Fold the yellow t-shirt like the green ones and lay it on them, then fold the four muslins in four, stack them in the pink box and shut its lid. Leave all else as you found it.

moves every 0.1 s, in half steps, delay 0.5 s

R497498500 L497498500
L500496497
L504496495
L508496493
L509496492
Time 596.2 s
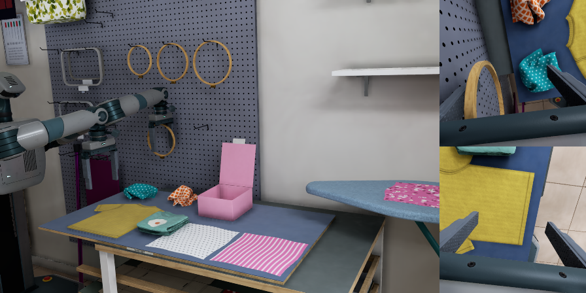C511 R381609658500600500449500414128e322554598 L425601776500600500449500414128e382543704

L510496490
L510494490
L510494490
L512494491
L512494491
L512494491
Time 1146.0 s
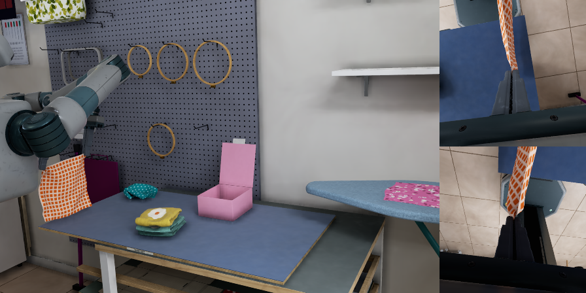C511 R319595665481593468586500449002e402500649 L348593713484595473414500551001e275533721

R549528467498502506500e556520484 L549528467502502504500
R549528467e555518483 L551528468502502504500
R547530470499500504500e552522484 L548530468
R544530470e547518483 L547530470503500502500
R543532469500500503500 L544532470503500502500
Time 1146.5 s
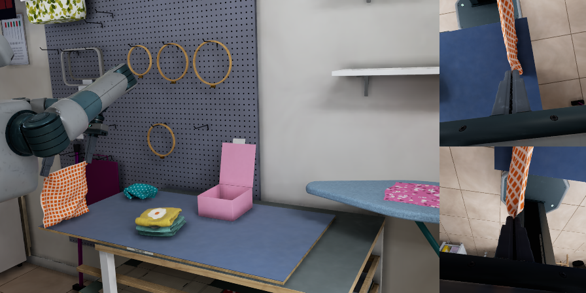C511 R322601663476590464586502449002e407508651 L351600712480593469414499551001e279538721

R543532469 L544532470
R543532472502502501500 L543532472e554512488
R543532472e532516487 L543532472502502501500e552514486
R543532472503502502500e544520480 L543532472503502502500
R541532471e544520480 L541532471
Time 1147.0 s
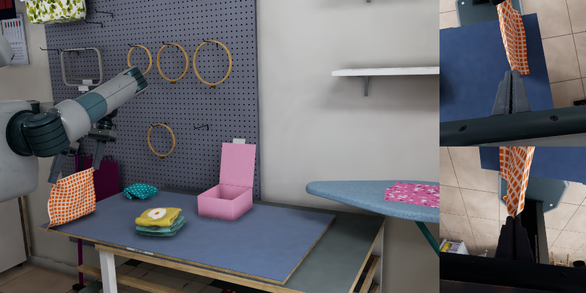C511 R331607657473589463585504448002e418511648 L360606706477593470415496552001e290542719

R540534472e548524478 L540534472
R540534472500500503500e539524481 L540534472502500501500
R539534474 L539532474
R539532474 L539532474502500501500
R538532476502500501500 L538532476
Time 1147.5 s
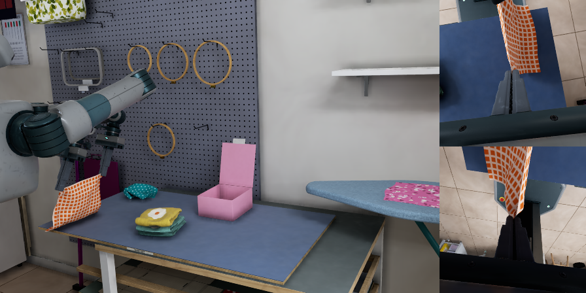C511 R339613652472589464585506448002e425514644 L369613701476593471415494552001e299544717

R536530474 L536532474
R535530476 L535532476502500501500
R534530478 L535530476
R534530478 L535528476
R534528478 L534528478
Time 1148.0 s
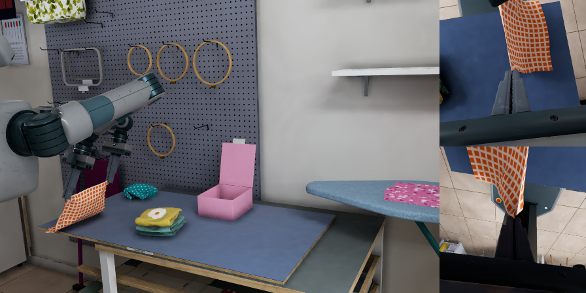C511 R347620648470589465585507447002e433517640 L376620697475593472415493552001e308548714

R531526478 L531526478
R530526480 L530524480
R527524480 L529524481
R526522482e522514484 L527522480e537512477
R523520482e521512485 L524522481
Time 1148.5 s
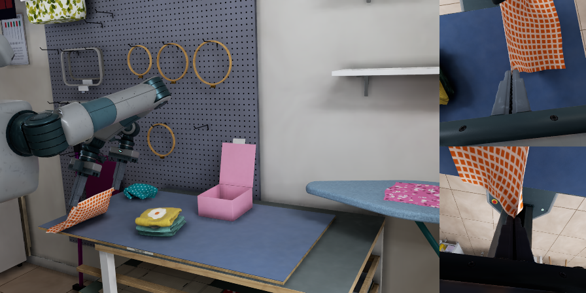C511 R354626644470589465585508448002e439521637 L383625693474592472415492552001e316552710

R525520483e522512484 L522520484
R521518485e517512487 L521518485
R518516486e517512487 L518516489
R512512491500502500500e512510491 L513510489
Re510508493
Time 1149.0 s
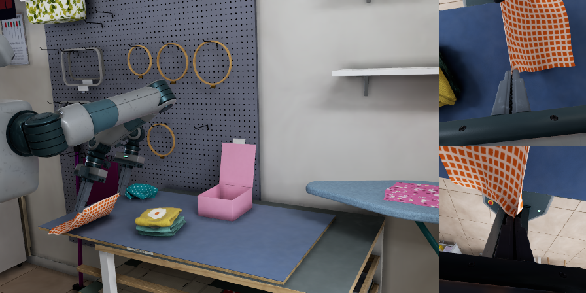C511 R360631640470589465585508448002e444524634 L389631689474592472415492552001e322556706

hold
L498498499
R498498499
hold
hold
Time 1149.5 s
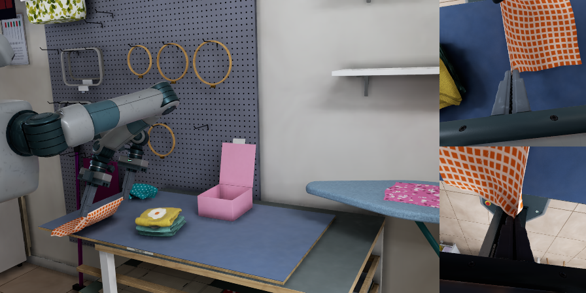C511 R364635638470589465585508447002e447526631 L393635686474592472415492552001e327557703

hold
L497498500
R497498500 L496498502
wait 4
R501500498 L502498497
R507500498 L507498498
R512500497 L512498497
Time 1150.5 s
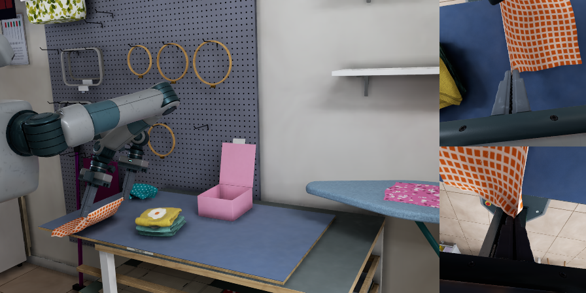C511 R364635638470589465584508447002e447526631 L393635686474593472415492552001e327558703

R516500495 L516500495
R519500494 L519500494
R522500494 L520500493
R524500495 L522500494
R524500495 L522500494
R524502495500498500500 L524500495
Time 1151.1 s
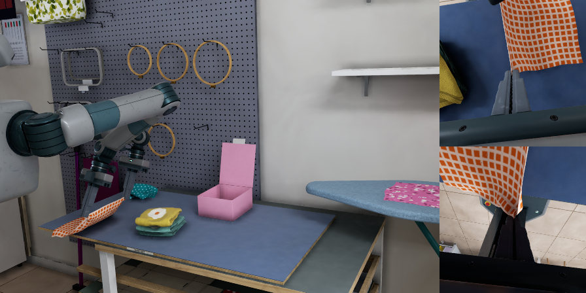C511 R366635638470589465584508447002e448526630 L395635686474593472415492552001e328558703

R522502494 L524500495
R522502494 L521500495
R519500494500500500500e520514480 L519500494
R518500496e521522478 L515500496
R515500496e525526476 L514500495
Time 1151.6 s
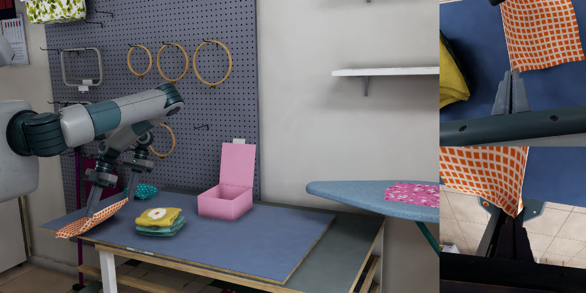C511 R370635637470589465584508447002e451526627 L399635685474592472415492552001e332558699

hold
L504498498
L500498500499500502500
hold
hold
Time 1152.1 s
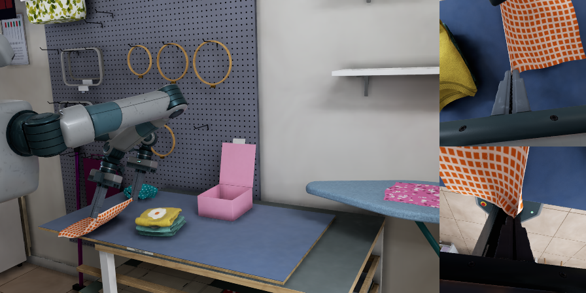C511 R374636636470589465585509448002e454528623 L404636685474592472415492552001e337559696

hold
hold
L500498497
L501498496501500498500
R496498499 L505498494
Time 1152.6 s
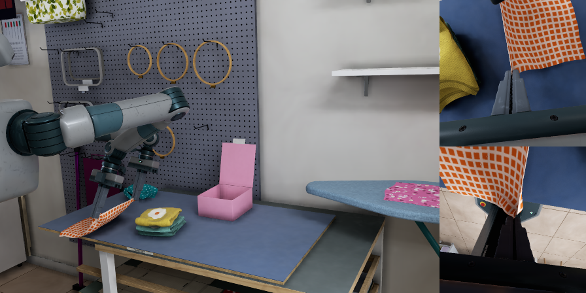C511 R376636636470589465585509448002e456530622 L405636685473592472415491552001e339559694

R496498499500500497500 L506498492500500497500
R494498501 L510498490500500497500
L510500490
R496498502498500499500 L510500490500500497500
R496498502498500499500 L510500490500500497500
L511498488
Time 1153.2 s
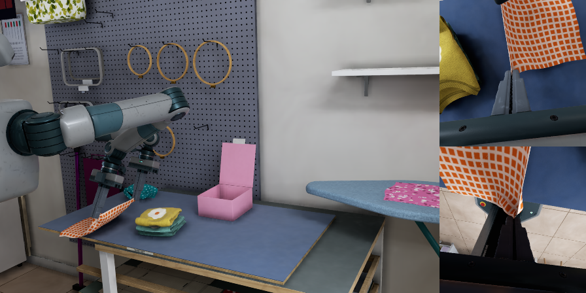C511 R376636636470589465585509448002e456530622 L405636684473592472415492552001e339559693

R494498501500500497500 L510498490500500497500
R496498499500500497500 L508498489500500497500
L506498492500500497500
hold
R497498500498500499500 L501498496
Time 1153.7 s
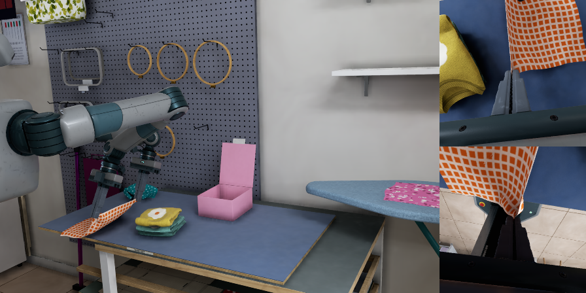C511 R375636636471589465585507448002e455529623 L408636682475593472415493552001e341559692

hold
hold
hold
R493494500502500497500 L490492503500500497500
R487488501502500494500 L485488507
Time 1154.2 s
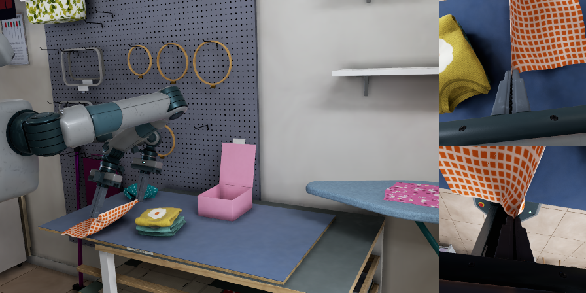C511 R375636636472589464585506448002e454529624 L410636681476593471415494552001e342560691

R483482503503500492500 L477482511499500494500
R479478505502500491500 L473480513499498494500e466488532
R478480506503498490500 L469480515499498494500
R475484507501498488500 L467482515499498494500
R474490508498498489500 L465484517499498492500
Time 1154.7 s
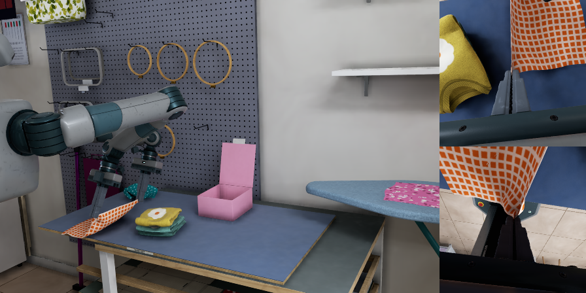C511 R375635636472589464585505448002e454529624 L410636681476593471415495552001e342560691

R472494511495498486500 L463488517497498490500
R469498512492498487500 L460492520496498489500
R467500515491496486500 L457496521494498488500
R465500514491496486500 L456498522492498487500
R464502516492496484500 L455498521491498486500
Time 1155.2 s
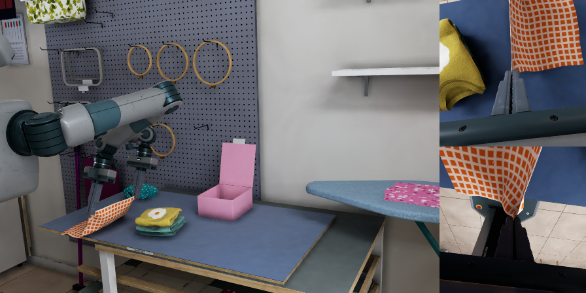C511 R371632637478591465586501448002e449524629 L405633683480594471414498552001e334557698

R464502516492496484500 L453500523491498486500e426510537
R464504516492496484500e426504550 L452502522489498484500
R464506516490496483500e424506549 L453502523489496484500
R464512516490496483500e423514547 L455504521489496484500
R464518516489496484500e421522546 L455508521490496483500
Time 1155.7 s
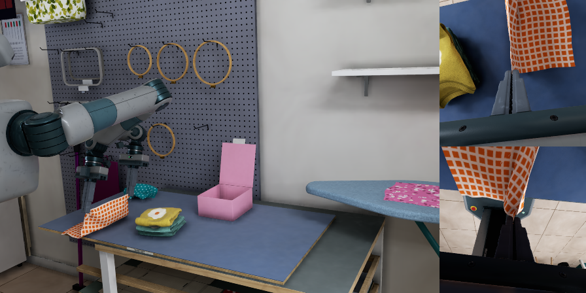C511 R366632640487591460586491450002e438523638 L398632687487594468414505550001e322558706

R464522516489496484500e424530543 L455514521489496482500
R464524516491496486500 L456522520489496482500
R465526514492496484500 L456526520489496482500
R466528512492496484500 L460528518490498483500
R469528512492496484500e437552528 L460528518490498483500
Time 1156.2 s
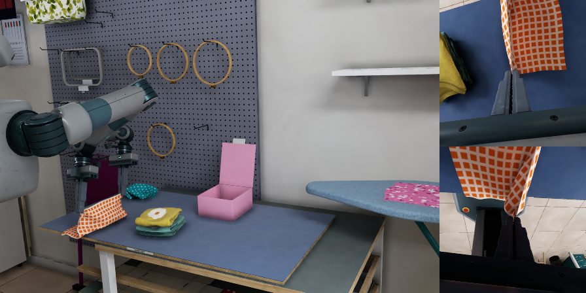C511 R359633643498589455586479454002e424523647 L389632692498592462414517548001e306560713

R469528512492496487500e452564522 L463528517489498484500
R470528510492496487500e463578517 L464528516491496486500e459528502
R473528510494498488500e468584513 L467530515491496486500e450534498
R474528508494498488500e471584509 L468530513492496487500
R477528508494498488500e464578508 L468532513492496487500
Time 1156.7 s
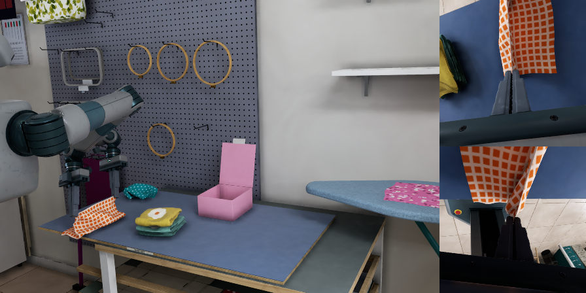C511 R352638647508586449584467458002e409529655 L381637696510589455416531544001e290567716

R477526508493496490500e464570506 L472530511492498487500
R478524509494498491500e465560504 L473528513494498488500
R481524506496498492500e462554504 L476528509493498490500
R481524506496498492500e467552501 L477526511494498491500
R484522505496498492500e468552499 L480524507494498491500
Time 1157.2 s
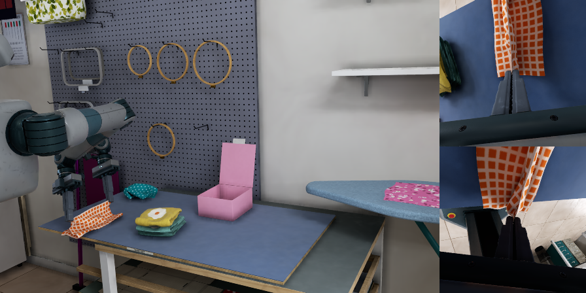C511 R347644649517582445582457461002e401543658 L374643699519585450418542540001e279573717

R485520504e471552499 L482522507
R488518503496498495500e475546497 L484518505496498495500
L489512504
hold
hold
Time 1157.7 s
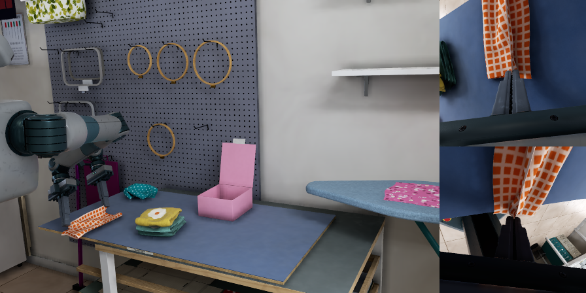C511 R342649651523578442579451465002e394554659 L369648702526580446421550536001e271578715

R500500497
hold
hold
hold
hold
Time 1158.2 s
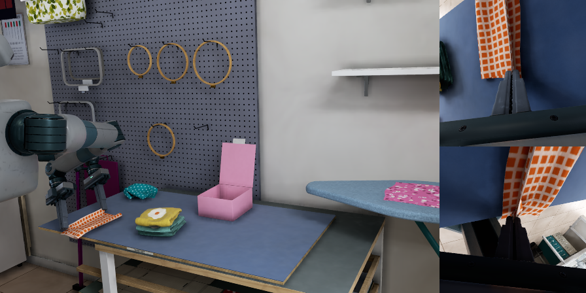C511 R340652652526576440578447467002e390561659 L366652703529578445423553534001e267581714

R502500497 L502498497
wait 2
R500496497500500500510 L500496497500500500510
R498494499500500500512 L498494499500500500513
R496492499 L497492500
R496492499500500500506 L497492500501500498506
R496492499 L496492499
R497494500 L496492499
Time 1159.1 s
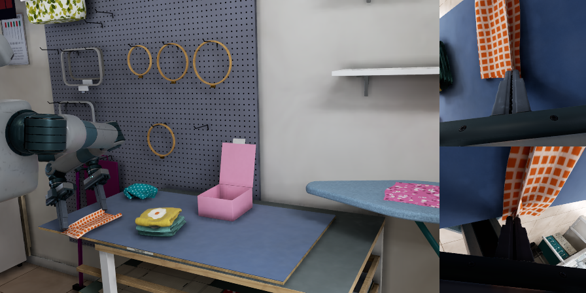C511 R340652652526576440578447467002e390562659 L366652703529578445423553534001e267581714

L496494499500500500500
hold
hold
R500498497
hold
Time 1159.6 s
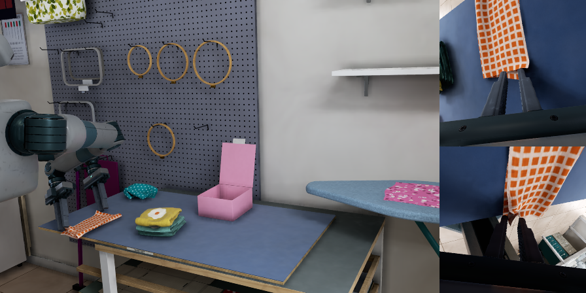C511 R339651652526576440578447467020e390561659 L365651704530578445423554535020e266581714

hold
R490498503 L492498504
R483496510 L483496510
R475494514 L475494514
R472492514 L472492514
R476486512 L476488512
R481482509 L483484510
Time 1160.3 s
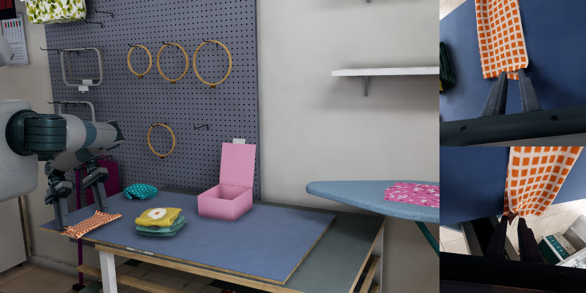C511 R339651653526576440578447467020e389561659 L365651704530578445423554535020e266581714

L489484504
hold
hold
hold
L500498497
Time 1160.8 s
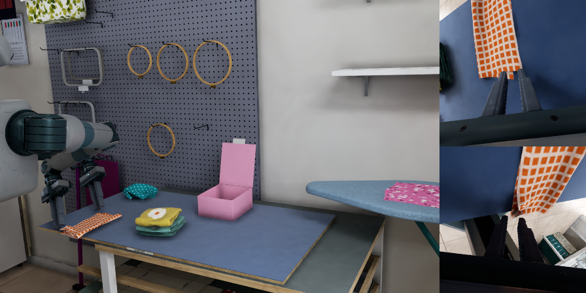C511 R334650655526576440578447467020e385562660 L360650707530578445423554535020e263580714

hold
R500496497
R500488497e497490500 L501490498e509490502
R501474498e497476500 L501474498e509476502
R501456498e497458500 L501454498e509456502
R500438497e499444502 L500436497e506444502
R500428497e500436500 L500428497e504438501
R500426497e500434500 L500426497e504436501
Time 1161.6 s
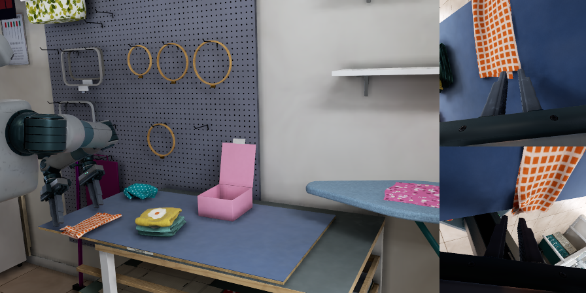C511 R333648656526576440578447467020e384561660 L359648707530578445423554535020e261579714

R501430498e500436500 L500428497e506436502
R501436498e498440499 L500434497e507440500
R501440498e497442500 L500440497e508442499
R501450498e496450499 L501450498e510446497
R500466497 L501466498
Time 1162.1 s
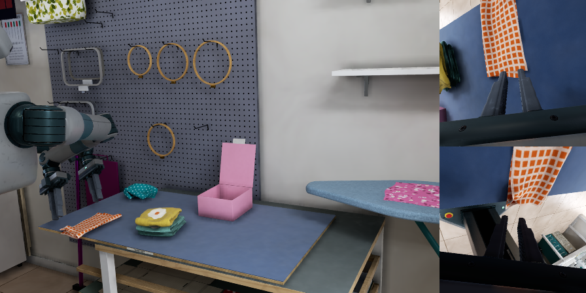C511 R333642656526576440578447467020e384553660 L359642707530578445423554535020e261571715

hold
hold
hold
hold
R508500496508500503497 L503500492505500504497
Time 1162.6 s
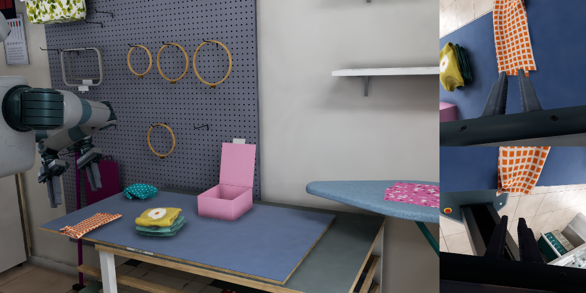C511 R333628656526576440578447467020e384540660 L359628708530578445423554535020e261559715

R514504495514500505494 L508504489511500508493
R522508497521500508500 L513510482517500510500
R527514497526500509496 L519516481523500512496
R530520497529500511500 L518522479527500515500
R531528495533500512500 L519530477530500517500
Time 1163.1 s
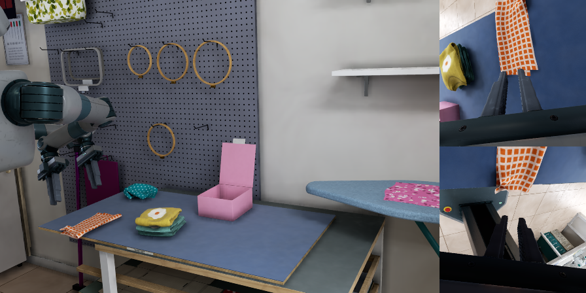C511 R333626656526576440578447467020e383538660 L359626708530578445423554535020e261556715

R532536494535500513500 L522536474531500518500
R534542495537500514491 L524540471533502519491
R534546495538500516500 L523546469534502518500
R534550495538500516500 L523550469534502518500
R531554495537500517500e569506474 L523554469534500518500e572502493
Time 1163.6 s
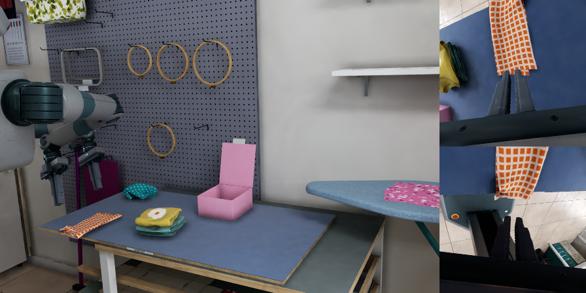C511 R337628656522584450580455461009e392535659 L361629705524585454420545540009e264555715

R529558494535500516500 L523558469534500518500
R528562493533500517500 L523562469534500515500
R524566491531500515500 L521564471531500513500
R520562493527500515500 L517560473526500512500
R516556495523500512500 L515552476523500509500
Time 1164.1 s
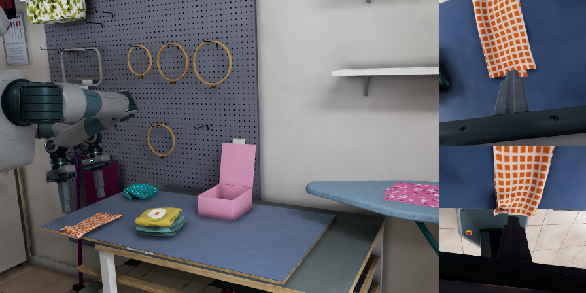C511 R343637656514595472584474452000e407533656 L366637700513595473416525548000e274554716

R511538496 L510536483
R505520496509500504500
R502508497
hold
hold
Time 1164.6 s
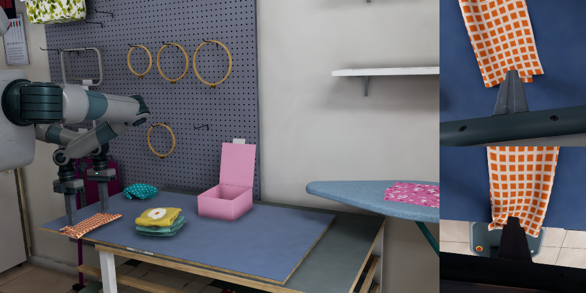C511 R349649655504600493585494449000e418538650 L370649695502600493414506551000e288557713

hold
hold
hold
L498500499
hold
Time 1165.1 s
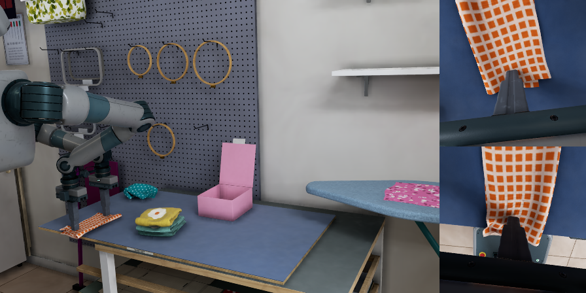C511 R350654654500600500586500448000e422543647 L371654693500600500414500551000e293559711

R500500497 L498502499
hold
R500502497 L501502498
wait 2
R500500500 L500500497
L500500497
R498502499 L498502499
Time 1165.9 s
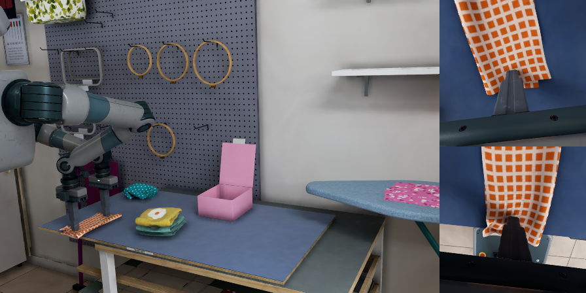C511 R350654654500600500586500448000e422543647 L371654693500600500414500551000e293559711

hold
R500502497 L498502499
L501502498
L504502498
R502500497 L508500496
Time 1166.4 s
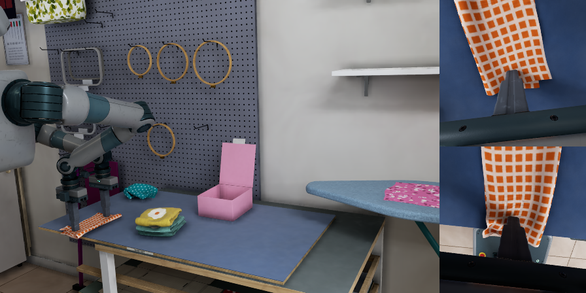C511 R350655655500600500586500448000e422543647 L371655693500600500414500551000e293559711

R504500495 L510500497
R504502495 L512500497
L512500497
R504502495 L514500498
L514500498
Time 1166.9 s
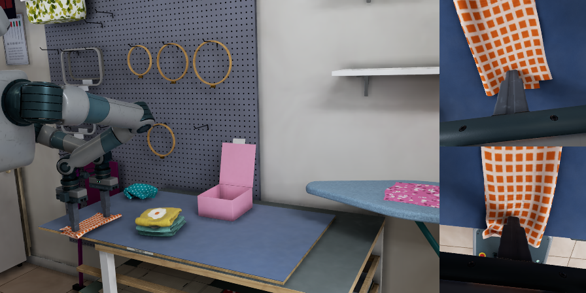C511 R350655654500600500586500448000e422544647 L371656693500600500414500551000e293560711

R504500495 L512500497
R504500495 L512500497
R504500495 L512500497
R504500495 L512500497
L512500497
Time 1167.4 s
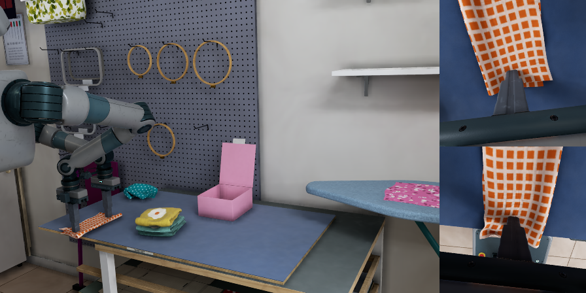C511 R351656654500600500586500448000e422544647 L373656693500600500414500551000e295560710

L510500497
hold
hold
hold
hold
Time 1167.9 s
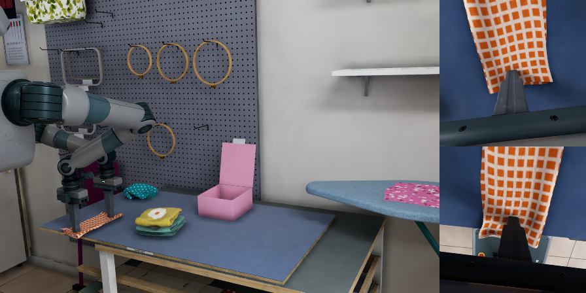C511 R351656653500600500586500448000e423544647 L376656693500600500414500551000e297560709

R501482498 L501482498
R501464498500498500500 L501464498
R501452498500496500500 L500452497501498498500
R500452497501492498510 L498450496501494498510
R501460496504486498507 L496458495501486498507
R502468497504478498508 L494462495501478496508
